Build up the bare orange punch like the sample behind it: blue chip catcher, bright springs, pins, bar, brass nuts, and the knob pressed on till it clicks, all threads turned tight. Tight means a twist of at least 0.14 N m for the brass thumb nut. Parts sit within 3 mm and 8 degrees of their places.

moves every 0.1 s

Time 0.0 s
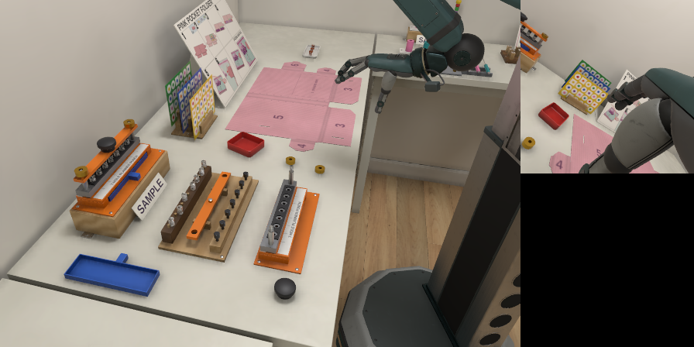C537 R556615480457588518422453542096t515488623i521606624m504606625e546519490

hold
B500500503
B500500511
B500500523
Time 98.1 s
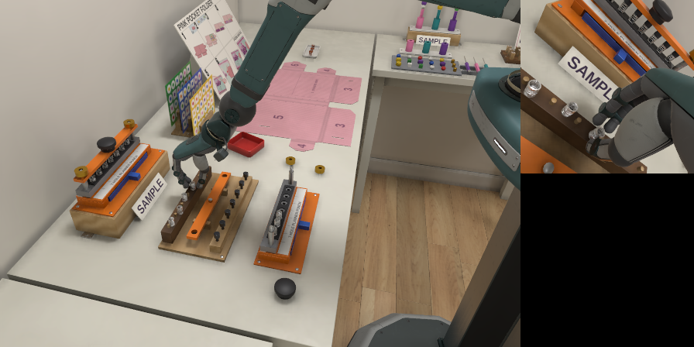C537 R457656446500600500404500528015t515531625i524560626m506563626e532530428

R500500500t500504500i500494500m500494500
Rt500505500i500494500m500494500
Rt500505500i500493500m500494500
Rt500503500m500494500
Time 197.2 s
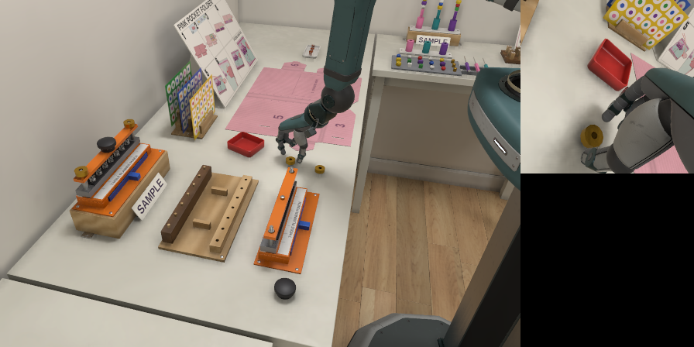C537 R518665487500600500427500568025t515519625i515574625m506543574e551525460

R500510500
hold
R500500500500500500500
hold
Rt500505500i500495500
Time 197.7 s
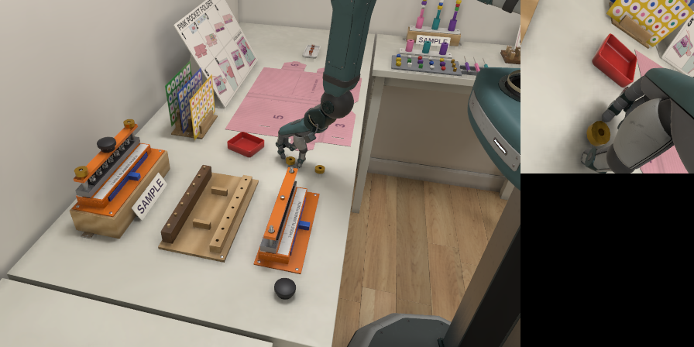C537 R518667486500600500427500568025t515519625i515574625m506543574e551528461

hold
Rt500505500i500495500
Rt500505500i500495500
Rt500504500i500495500
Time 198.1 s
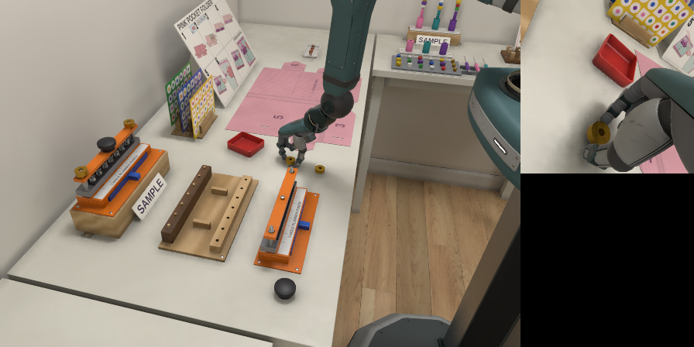C537 R518667486500600500427500568017t516524625i515569626m506543574e551527461

Rt500505500i500494500
Rt500505500i500494500
Rt500502499i500497499
Rt500507498i501493498m500500499
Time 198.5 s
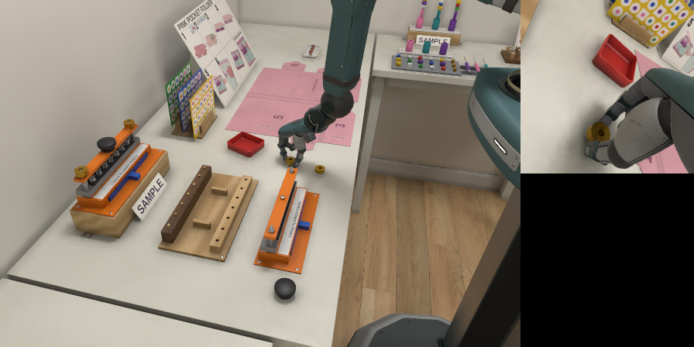C537 R518667486500600500427500568012t516527625i515565626m506543574e551527461

Rt500512496i501489496m500500497
R500498500t501514496i502487496
R500489500m500500497
R500477499m500500497
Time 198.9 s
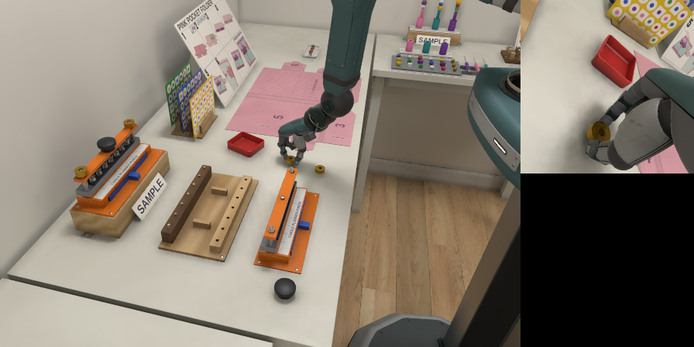C537 R518666487500600500427500568010t516529624i516564625m506543571e551526460

R500464495500499500500m500500497
R499455490500498500500t500512497m500500497
R498454481500496500500
R498460471500494500500m500500497
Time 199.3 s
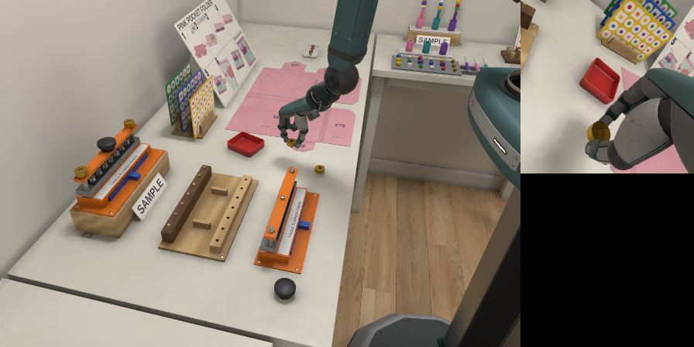C537 R517649482500600500425500566010t516529624i516564625m506544567e555510454

R497473460500492500500
R496485452500490500500m500500497
R495494449499489499500
R495499451499489499500
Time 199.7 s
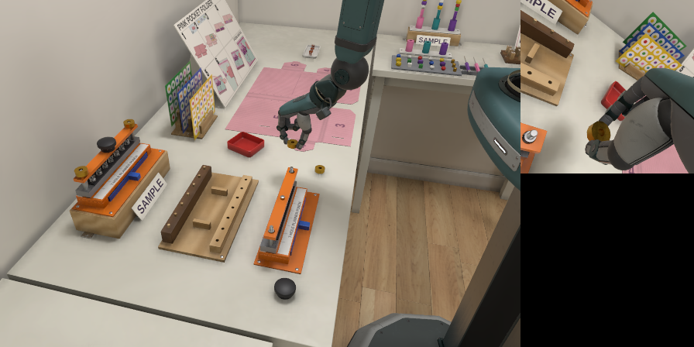C537 R516641464500600501417500555010t516529624i516564625m506544564e553501444

R496502462499492500500m500501499
R498503474500495500500
R498503486500497500500
R499502493
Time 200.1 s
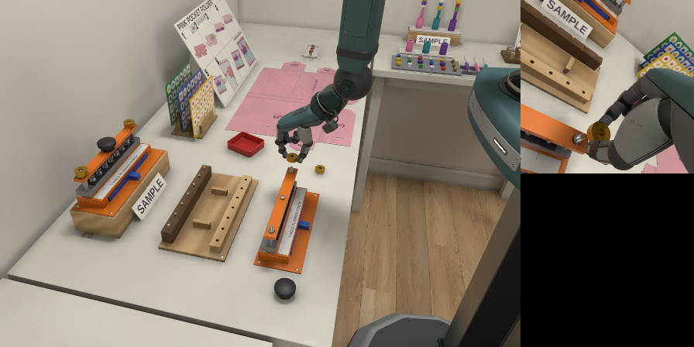C537 R515641453500600500412500547011t516529624i516564625m506544563e550501438

hold
R499500498500500500500
hold
hold
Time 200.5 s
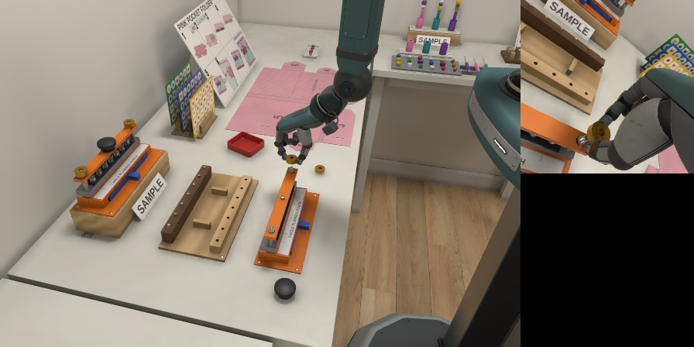C537 R515642452500600500412500547011t516529624i516564625m506545563e550501438

R500500500500500500500
R501501498
R501503497500499500500
R500505496
R500505497
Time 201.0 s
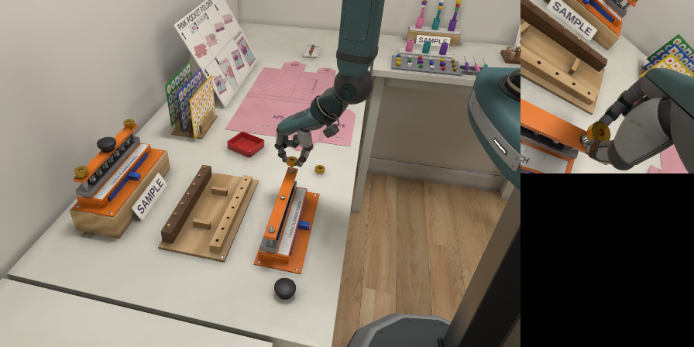C537 R515643451500600500411500546011t516529624i516564625m506545563e549502438

R500505499
R500505500
R500506500
R500506500
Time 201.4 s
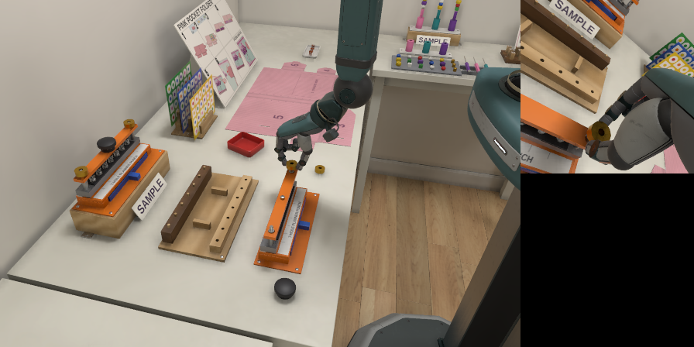C537 R515645450500600500411500546011t515529624i516564625m506545563e547505438

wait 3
Rt501506499i501493499
Rt500499500i500499500
Rt500498500i500502500
Rt500497500i500503500
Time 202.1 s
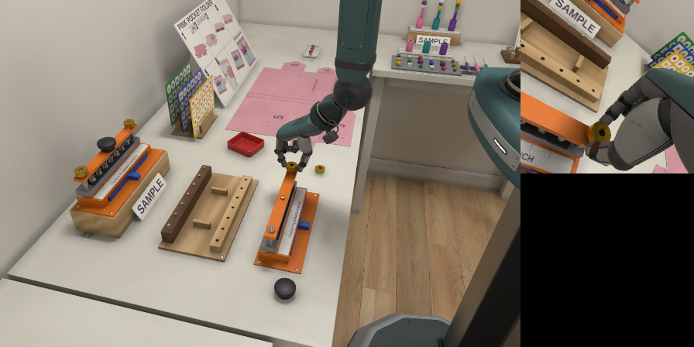C537 R515646451500600500411500546013t515527624i516566626m506545563e547505438

hold
Rt500499500
R498500501m500499504
R493499503m500499507
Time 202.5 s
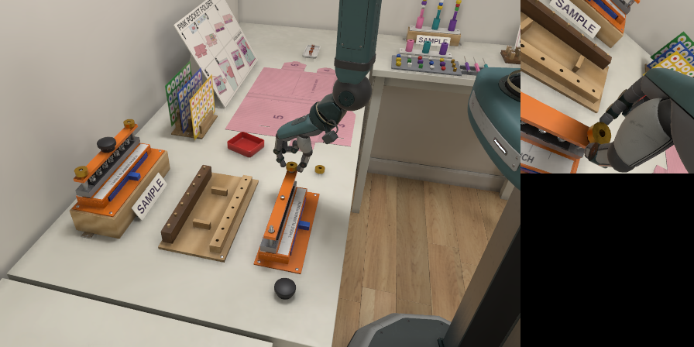C537 R515646451500600500411500546016t515525624i516568626m506544565e547506438

R488499500500498500500t500499500m500499507
R483499492500496500500m500500505
R492500485500496500500t502505500
R513500482t502508499
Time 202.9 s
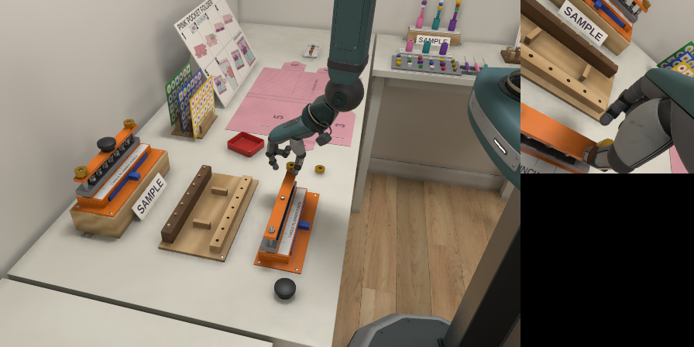C537 R511646447500600500409500542018t515523625i516568626m506543571e546505436

R526500490m500500501
R521499505500503500500t500501500m500500502
R513500517500506500500t500499500
R513501522500507500500
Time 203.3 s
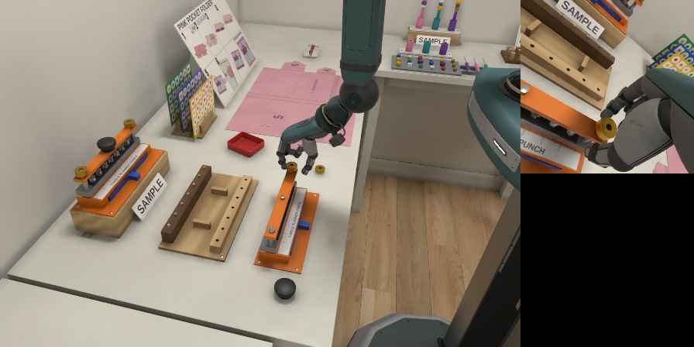C537 R518646449500600500411499546020t515525624i517577627m506543573e547505438

R507501524500506500500i498492498
R488501522i499489498
R475500512500500499500
R479500495500496499500i500499500m500500501
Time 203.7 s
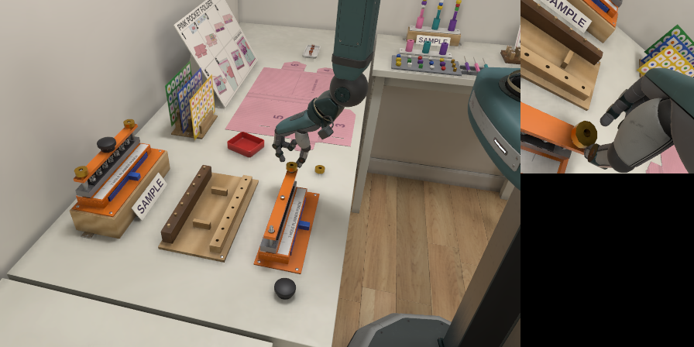C537 R514646455501600500413501549018t513523624i515567625m506543573e548506441

R486500484500495500500i500501500
R487500480500494501500t506504500
R496500479500495501500t510508500i500501500
R514500479t510512499
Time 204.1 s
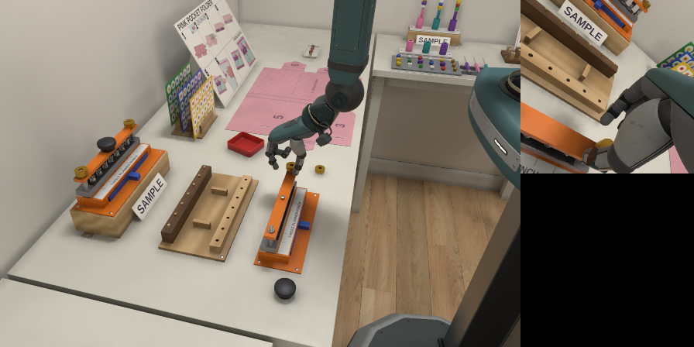C537 R511646447500600500409500542018t516523625i515568625m506543574e546506436

R526500489500501500500t504508499
R521499506500504500500t499501500
R513500517500506500500
R513501522500507499500t498498501
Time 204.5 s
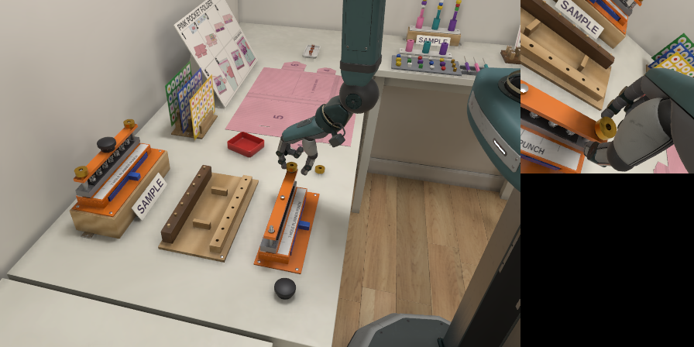C537 R518646449499600500412499547019t516526624i516577626m506543574e547505438

R507501523500506499500i499492499
R487500522t499499500i499489499
R475500511500499500500
R479501495500496500500i500499500
